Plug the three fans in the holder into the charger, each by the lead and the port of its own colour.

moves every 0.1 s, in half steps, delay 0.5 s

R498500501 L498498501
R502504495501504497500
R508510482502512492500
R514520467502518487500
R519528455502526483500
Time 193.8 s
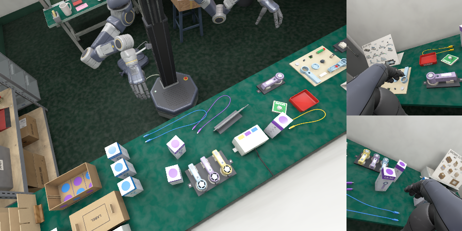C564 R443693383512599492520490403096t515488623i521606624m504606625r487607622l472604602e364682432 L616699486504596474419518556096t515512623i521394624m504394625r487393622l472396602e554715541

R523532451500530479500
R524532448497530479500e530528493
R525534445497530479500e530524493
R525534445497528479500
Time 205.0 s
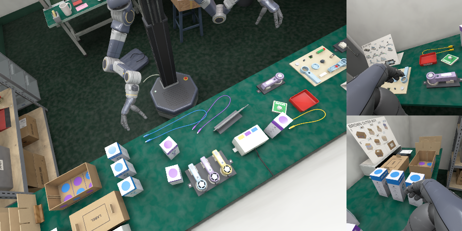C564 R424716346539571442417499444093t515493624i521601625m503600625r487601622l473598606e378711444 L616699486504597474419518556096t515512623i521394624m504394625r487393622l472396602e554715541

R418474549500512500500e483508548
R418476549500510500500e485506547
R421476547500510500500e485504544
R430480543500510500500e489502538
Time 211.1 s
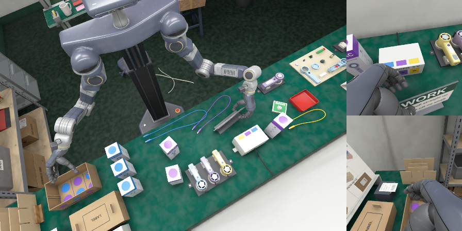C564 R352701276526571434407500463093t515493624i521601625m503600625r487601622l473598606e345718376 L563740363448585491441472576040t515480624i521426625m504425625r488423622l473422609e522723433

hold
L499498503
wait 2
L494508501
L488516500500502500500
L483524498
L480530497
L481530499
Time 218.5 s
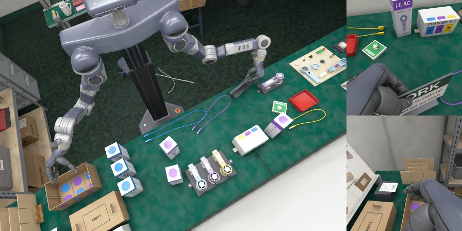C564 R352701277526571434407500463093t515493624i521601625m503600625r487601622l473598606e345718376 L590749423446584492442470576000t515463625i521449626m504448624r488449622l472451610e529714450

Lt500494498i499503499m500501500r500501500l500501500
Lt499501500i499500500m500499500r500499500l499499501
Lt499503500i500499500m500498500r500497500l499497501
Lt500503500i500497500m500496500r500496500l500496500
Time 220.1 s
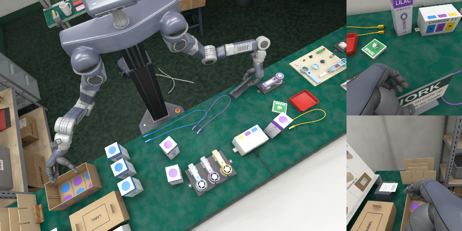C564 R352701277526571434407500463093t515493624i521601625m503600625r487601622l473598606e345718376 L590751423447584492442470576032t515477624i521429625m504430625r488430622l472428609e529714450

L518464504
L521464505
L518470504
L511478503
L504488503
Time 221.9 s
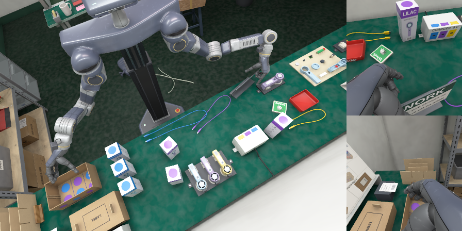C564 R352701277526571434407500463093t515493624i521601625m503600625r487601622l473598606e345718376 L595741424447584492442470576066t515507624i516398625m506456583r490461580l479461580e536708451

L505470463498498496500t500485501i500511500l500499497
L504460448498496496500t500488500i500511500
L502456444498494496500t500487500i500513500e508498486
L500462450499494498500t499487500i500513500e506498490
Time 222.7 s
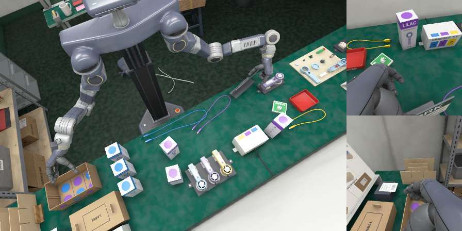C564 R352701277526571434407500464093t515493624i521601625m503600625r487601622l473598606e345718376 L597734414449585491440472575044t516494624i515413625m506456575r490460566l479461560e537708448

Lt500497499i500505499
Lt502481494i503522493m500500498r500500498l500500498
Lt500496499i500505499m500500499r500500499l501500500
R498504501 L499502503t501483495i502514495m500500498r500500498l500500499
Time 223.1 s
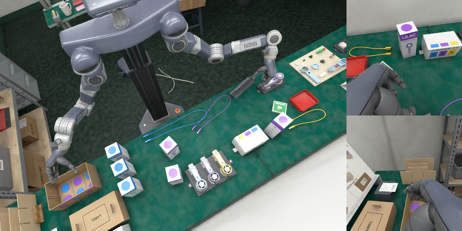C564 R352701277526571434407500463093t515493624i521601625m503600625r487601622l473598606e345718376 L597729406450586489437473573022t515480625i515429625m506456574r490460566l479461560e538708446

R498518501e500516500 L499516503t499508503i498488504m500500501r500500501l500500501e500516500
R498534501e500534500 L498534501e500534500
R498544501e503544501 L496544502e498544501
R498546501e505546504 L498546501e497544499
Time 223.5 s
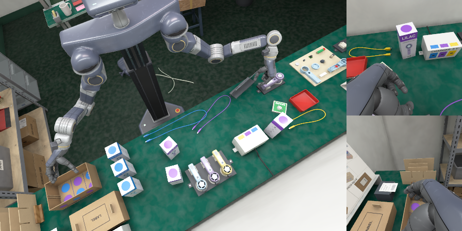C564 R352701277526571434407500463093t515493624i521601625m503600625r487601622l473598606e345718376 L597728406450586488437473573002t516467622i517444622m506456573r490460565l479461559e538708446

R499544503e504542503 L498542501t500501500e500542500
R499532503e494534494 L498530501e503538501
Re492518493 L499512503e503522501
hold
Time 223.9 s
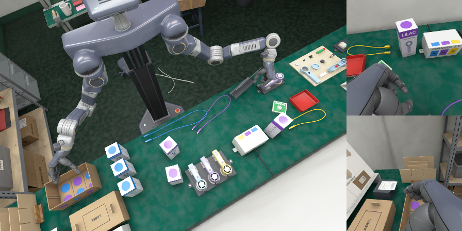C564 R352707277526571434407500464093t515493624i521601625m503600625r487601622l473598606e345722376 L597734406450586488437473573008t515470624i515437625m507456574r490460566l479461559e538712446

hold
R496502502
hold
hold
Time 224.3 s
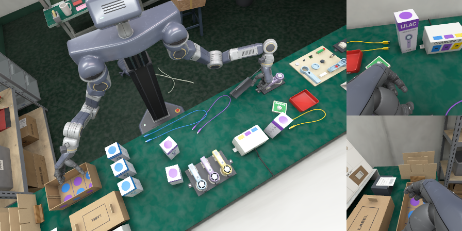C564 R352715277526571434407500464093t515493624i521601625m503600625r487601622l473598606e345731376 L597742406450586488437473573011t515472624i515435626m507456574r490460566l479461559e538721446

Le500494516
L498498501e500486534
Le500482541
Le500478541
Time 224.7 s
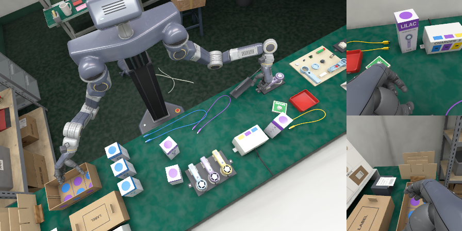C564 R352715277526571434407500463093t515493624i521601625m503600625r487601622l473598606e345732376 L597742406450586488437473573011t515472624i515435626m507456574r490460566l479461559e538721446

Le500476541
Le501472540
Le501470540
Le502466538
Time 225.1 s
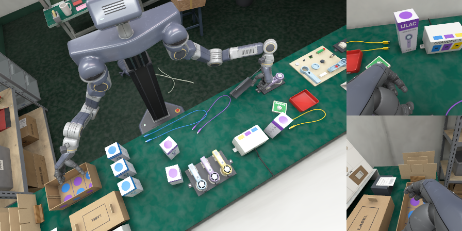C564 R352715277526571434407500463093t515493624i521601625m503600625r487601622l473598606e345732376 L597742406450586489437473573011t515472624i515435626m507456574r490460566l479461559e538720449

Le503464535
Le503466530
hold
hold
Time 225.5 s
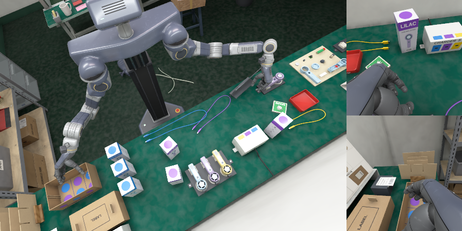C564 R352715277526571434407500463093t515493624i521601625m503600625r487601622l473598606e345732376 L597742406450586489437473573011t515472624i515435626m507456574r490460566l479461559e539714458

hold
L495486482501496497500
L490470460501492497500
L483456439501488497500e511488494
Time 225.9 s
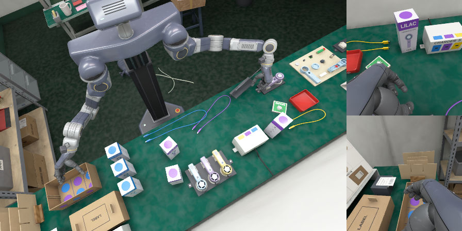C564 R352715277526571434407500463093t515493624i521601625m503600625r487601622l473598606e345732376 L597742406450586489437473573011t515472624i515435626m507456574r490460566l479461559e540707466

L473448426503484496500
L460448422504482495500
L450454425504480495500
L438460429505478497500
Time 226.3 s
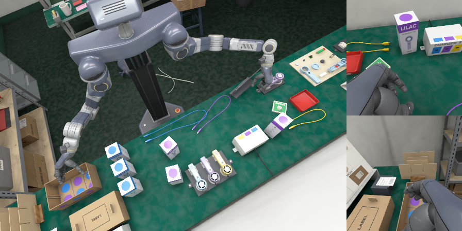C564 R352715277526571434407500463093t515493624i521601625m503600625r487601622l473598606e345732376 L596740403451586488435474571011t515472624i515435626m507456574r490460566l479461559e540706466

L428468434505480497500e511490492
L420476441504482495500e510492490
L414484447503484496500e509498484
L409492454504486498500e509502484
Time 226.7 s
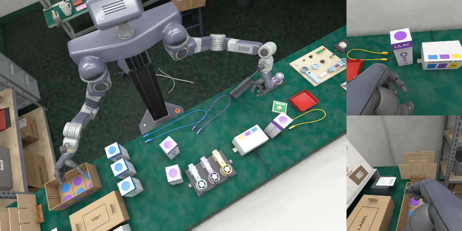C564 R352715277526571434407500464093t515493624i521601625m503600625r487601622l473598606e345732376 L590730386456588484426474562011t515472624i515435626m507456574r490460566l479461559e542704464

L405498459504490498500e511504478
L404504461501492497500e510508472
L403506464498494496500e510510467
L402510467498498496500e511510462
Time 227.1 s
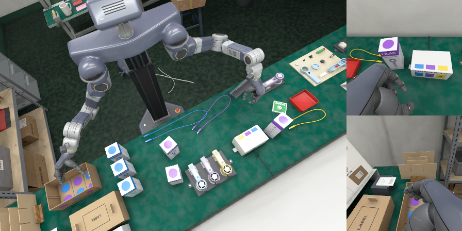C564 R352715277526571434407500464093t515493624i521601625m503600625r487601622l473598606e345732376 L574724372461590482417475550011t515472624i515435626m507456574r490460566l479461559e544703462

L403514468498500496500e511510458
L404516470497502495500e510514451
L404520470494506494500e507516446
L404522470493508495500e505518443
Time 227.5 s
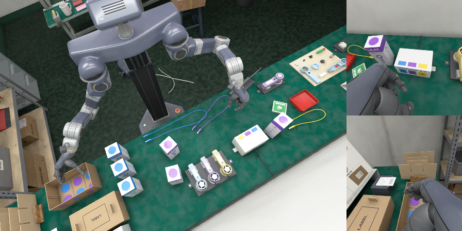C564 R352715277526571434407500464093t515493624i521601625m503600625r487601622l473598606e345732376 L553724363465592480413476543011t515472624i515435626m507456574r490460566l479461559e546704457

L406526469493510495500e501520438
L409532470492514493500e495524441
L417542472489518492500e490526456
L440560487486520492500e482526505
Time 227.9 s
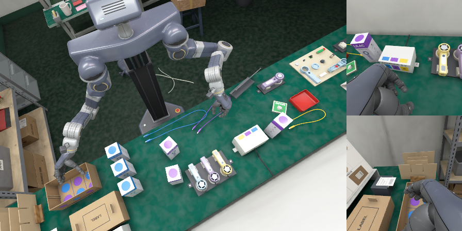C564 R352715277526571434407500464093t515493624i521601625m503600625r487601622l473598606e345732376 L532727356469593479412481544011t515472624i515435626m507456574r490460566l479461559e548706448

L469578506485518490500e480516556
L507580526489514492500e485494594
L537574543493508495500e487472610
L546562548496504497500
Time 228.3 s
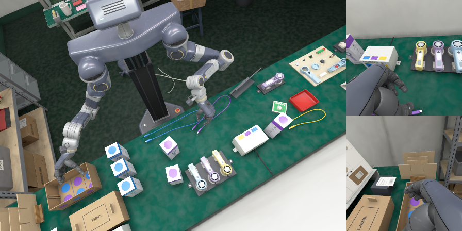C564 R352715276526571434407500464093t515493624i521601625m503600625r487601622l473598606e345732376 L511734349471593476416488553011t515472624i515435626m507456574r490460566l479461559e548711435

L543546541
L531532528500500500500
L522520520
L511510512
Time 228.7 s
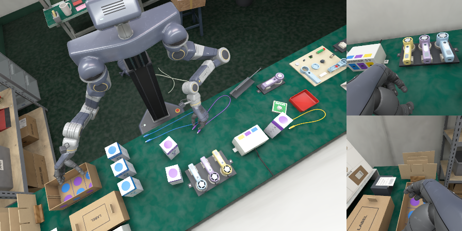C564 R352715276526571434407500463093t515493624i521601625m503600625r487601622l473598606e345732376 L507750350474592471423498563011t515472624i515435626m507456574r490460566l479461559e545714444

hold
hold
hold
L496506497
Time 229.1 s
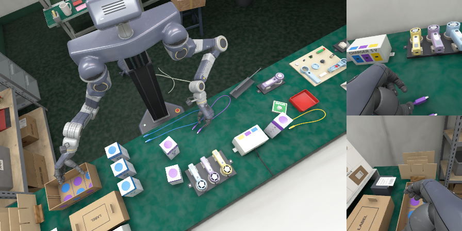C564 R352715277526571434407500463093t515493624i521601625m503600625r487601622l473598606e345732376 L515760358474592470423500564011t515472624i515435626m507456574r490460566l479461559e543707461

L492514493
L489524488
L487528484
L485532485
L486532487
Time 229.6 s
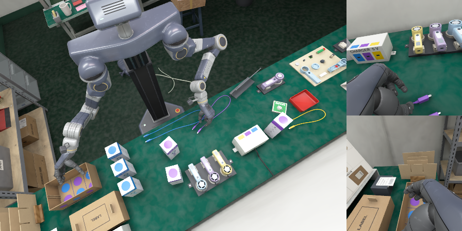C564 R352715276526571434407500463093t515493624i521601625m503600625r487601622l473598606e345732376 L516761359474592470423500564011t515472624i515435626m507456574r490460566l479461559e542706463

L490528490497500499500
L492524493
L495518496500500500500
L496512497
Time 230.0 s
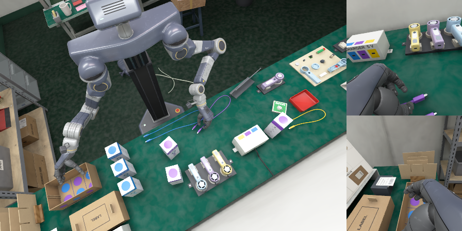C564 R352715276526571434407500464093t515493624i521601625m503600625r487601622l473598606e345732376 L514766356474592470423500564011t515472624i515435626m507456574r490460566l479461559e541711460

hold
hold
hold
L500502500t500496501i501506500
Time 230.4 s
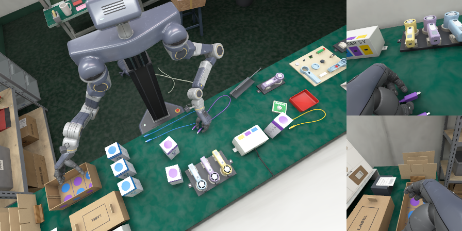C564 R352715276526571434407500463093t515493624i521601625m503600625r487601622l473598606e345732376 L512772353475592469423501564011t515472624i515435626m507456574r490460566l479461559e538716457

L500500500
Lt500495500i501506500
L501500502t500493500i501506500
Lt499493499i500506500
Lt499494500i500506500
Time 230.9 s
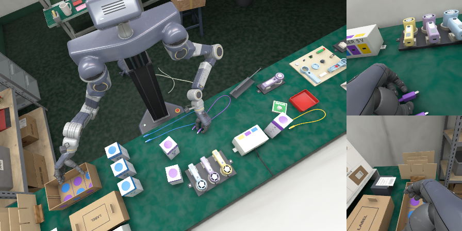C564 R352715277526571434407500463093t515493624i521601625m503600625r487601622l473598606e345732376 L511773353475592469423500564011t515472624i515435626m507456574r490460566l479461559e537717457

Lt499498499i500505499
Lt501491497i502510496m500500499r500500499l500500499
Lt501483494i503516493m500500497r500500497l500500497
Lt502477491i504519491l501500497
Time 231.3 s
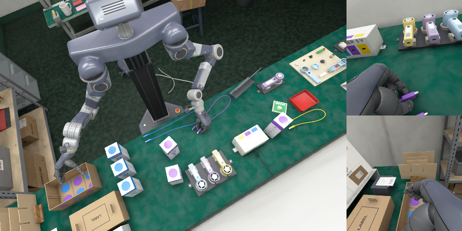C564 R352715276526571434407500463093t515493624i521601625m503600625r487601622l473598606e345732376 L511773352474592469424500564004t516468625i516442626m507456574r490460566l479461559e538717456

L499498503t501482494i502515494m500500497r500500497
L499488503m500500497r500500497l501499498e510490497
L500476500t502483494i503517493m500500497l501500498e513488495
L500470500m500500497r500500497l500500498
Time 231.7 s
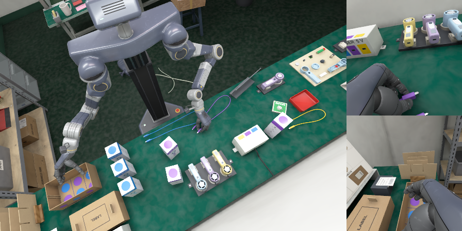C564 R352715276526571434407500464093t515493624i521601625m503600625r487601622l473598606e345732376 L511773352474592469423500564000t515466625i516445626m507456574r490460566l479461559e537717456

L498472501m500500497r500500497l500500498
L499482503
Lm500500497r499499497l500499498
hold
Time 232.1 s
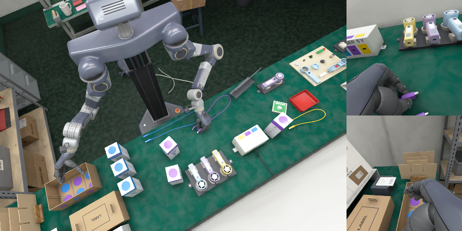C564 R352715276526571434407500463093t515493624i521601625m503600625r487601622l473598606e345732376 L511772353475592469423500564000t515464624i516445626m507456570r490460562l479460556e538716456

Lm500500497l500499498
Lm499503503r500499499
Lm499500508
hold
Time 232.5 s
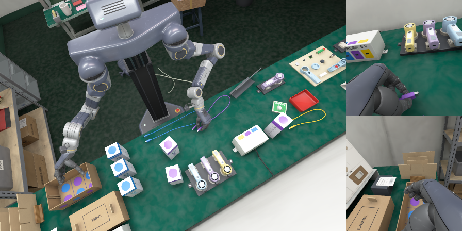C564 R352715276526571434407500463093t515493624i521601625m503600625r487601622l473598606e345732376 L511767353475592469423500564000t515464624i516445626m507456567r491460559l479460553e540715456

Lm500499508
Lm500501506
Lm500501505
Lm500502504
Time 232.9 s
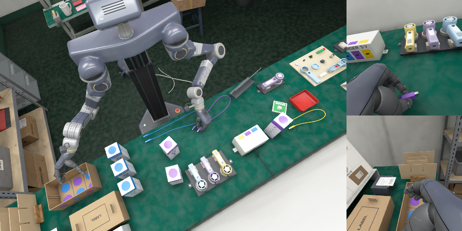C564 R352715276526571434407500463093t515493624i521601625m503600625r487601622l473598606e345732376 L511767352475592469423500564000t515464624i516445626m506458566r490459557l478459551e540715456

Lm500502504
hold
hold
Lm500501504
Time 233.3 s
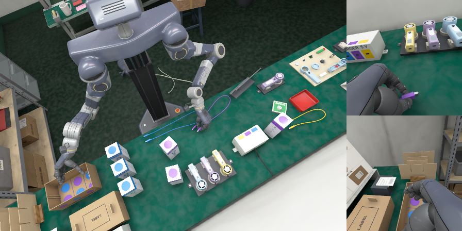C564 R352715276526571434407500463093t515493624i521601625m503600625r487601622l473598606e345732376 L511767352475592469423500564000t515464624i516445626m506457576r490459557l478459551e540715456

Lm500501504
Lm500501505
Lm500501504
Lm500501504
Lm500501504
Lm500501505
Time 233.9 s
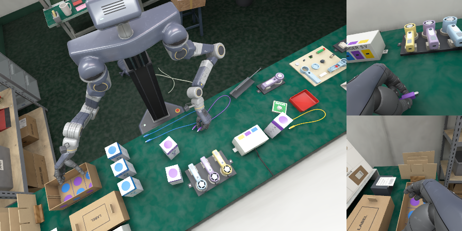C564 R352715276526571434407500463093t515493624i521601625m503600625r487601622l473598606e345732376 L511767352475592469423500564000t515464624i516445626m506460582r490459557l478459551e540715456

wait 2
Lm500500505
hold
Lm500500505
Lm500500505
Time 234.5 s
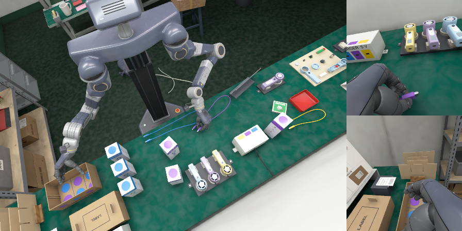C564 R352715276526571434407500463093t515493624i521601625m503600625r487601622l473598606e345732376 L511767352475592469423500564000t515464624i516445626m506462591r490459557l478459551e540715456

hold
Lm500499505
hold
hold
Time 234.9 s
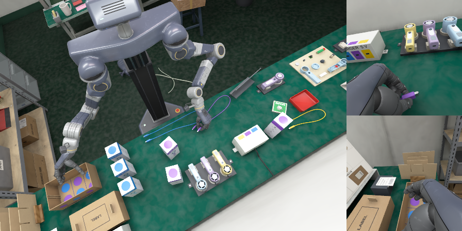C564 R352715276526571434407500463093t515493624i521601625m503600625r487601622l473598606e345732376 L511767352475592469423500564000t516464624i516445626m506463594r490459557l478459551e540715456

hold
Lm499499505
hold
Lm500500504
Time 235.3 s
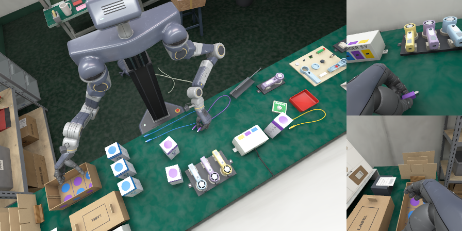C564 R352715276526571434407500463093t515493624i521601625m503600625r487601622l473598606e345732376 L511767352475592469423500564000t516464625i516446626m506463596r490459557l478459551e540715456

Lm500499505
hold
Lm500499505
hold
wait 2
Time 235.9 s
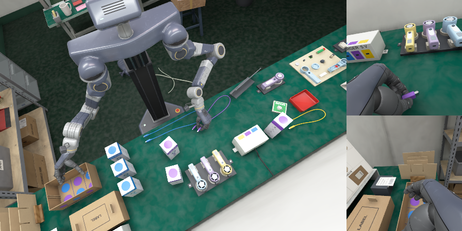C564 R352715276526571434407500463093t515493624i521601625m503600625r487601622l473598606e345732376 L511767352475592469423500564000t516464625i516446626m505462601r490459557l478459551e540715456

L512498500505496504500
L525498500510488510500
L539498501515482515500
L548498501517478518500
L553496501517476523500
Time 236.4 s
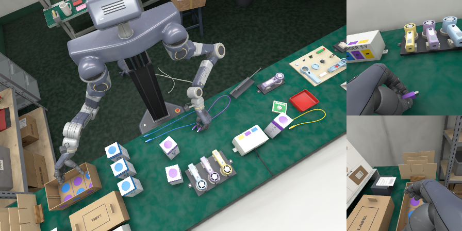C564 R352715276526571434407500463093t515493624i521601625m503600625r487601622l473598606e345732376 L511767352475592469423500564000t516464624i516445626m505461607r490459557l478459551e540715456

L551496502513476525500e518482490
L551496502512476526500
L551496502510476527500
L549496503508478527500
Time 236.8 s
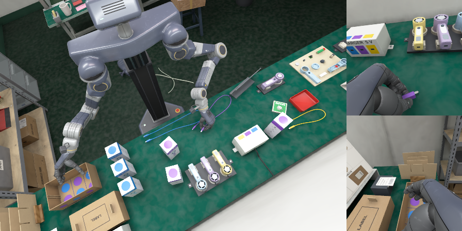C564 R352715276526571434407500463093t515493624i521601625m503600625r487601622l473598606e345732376 L518767352469592474418488556000t516464624i516445626m505461607r490459557l478459551e542713454

L548498504506478528500
L548498504505478527500
L545500503505478527500e504494495
L545500503505476529500e505494493
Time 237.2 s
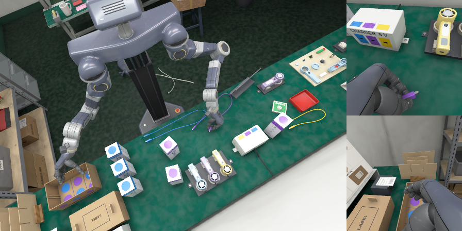C564 R352715276526571434407500463093t515493624i521601625m503600625r487601622l473598606e345732376 L529766352457587477413467538000t516464624i516445626m505461607r490459557l478459551e545710452

L545500503505476529500
L543502504504478528500
L540502506504478528500
L537502505505478529500
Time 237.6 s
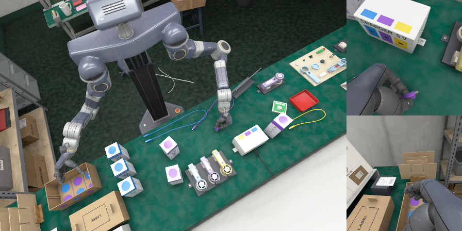C564 R352715277526571434407500463093t515493624i521601625m503600625r487601622l473598606e345732376 L539765352443578473418447521000t516464624i516445626m505461607r490459557l478459551e546709451

L536502503505478529500
L534504504504478528500
L532504505502478529500
L532504505500476530500
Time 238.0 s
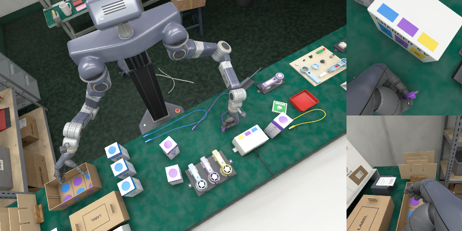C564 R352715276526571434407500463093t515493624i521601625m503600625r487601622l473598606e345732376 L549765352433565464429429505000t516464624i516445626m505461607r490459557l478459551e547708450

L530504504499476528500
L528504505496478527500
L528506505495478528500e500506488
L525506504494476526500
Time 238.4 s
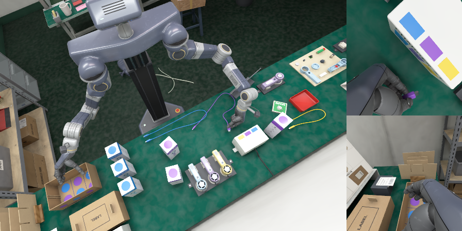C564 R352715276526571434407500463093t515493624i521601625m503600625r487601622l473598606e345732376 L556765352427550454447415492000t516464624i516445626m505461607r490459557l478459551e547710446

L525504504491476525500
L521504505491480521500
L516504505491484516500
L511502503493488513500
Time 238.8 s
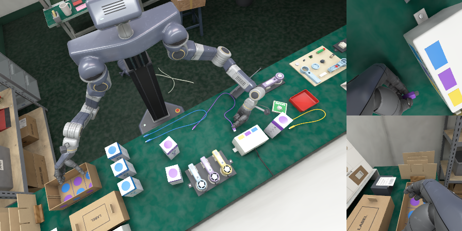C564 R352715277526571434407500463093t515493624i521601625m503600625r487601622l473598606e345732376 L563766353427533440469406486000t516464624i516445626m505461607r490459557l478459551e546712443

L508500502495492507500
L504498500497496504500
hold
hold
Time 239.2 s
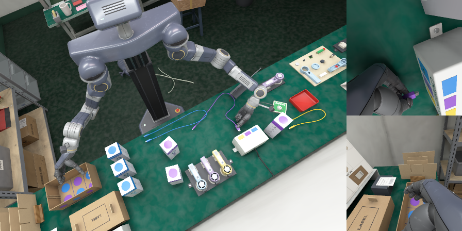C564 R352715277526571434407500463093t515493624i521601625m503600625r487601622l473598606e345732376 L569766353433516427489401488000t516464624i516445626m505461607r490459557l478459551e545715442

hold
hold
L502500499497500495500
L505500493494500494500
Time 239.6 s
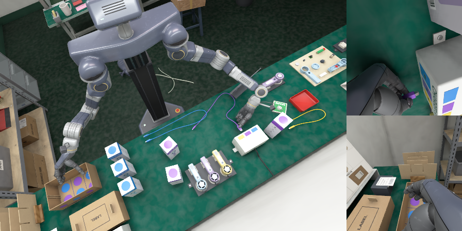C564 R352715277526571434407500463093t515493624i521601625m503600625r487601622l473598606e345732376 L571767353436510424495401491000t516464624i516445626m505461607r490459557l478459551e544716441

L506500490494500494500
L506498490494502494500
L507498492
L503498494
L501498497
hold
